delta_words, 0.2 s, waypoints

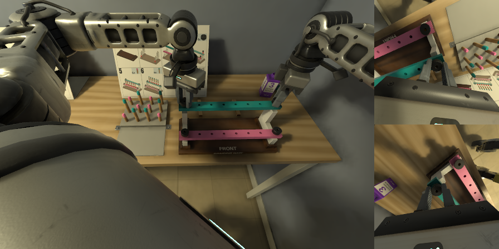R 301 327 352, 0 100 0, -41 0 -91, 25. L -9 328 346, 0 100 0, -83 0 55, 25. Base. Head 37 53. Camera 483, 0 79 61, 100 0 0

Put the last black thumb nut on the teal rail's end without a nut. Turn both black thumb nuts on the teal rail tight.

R up 1 cw 27 close 25 L up 1 cw 27 close 25 B500500500
